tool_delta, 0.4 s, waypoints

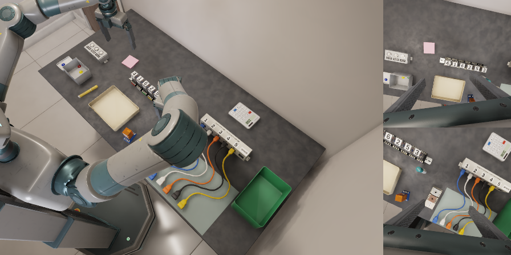R -80 946 476, 0 100 -1, 91 -1 -41, 128. L -345 876 871, 1 100 0, 91 -1 -41, 128. Base. Camera 1202, -1 90 43, 100 1 0

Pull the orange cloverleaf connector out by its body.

R501508503501500500500 L501508500501500500500 B500499500
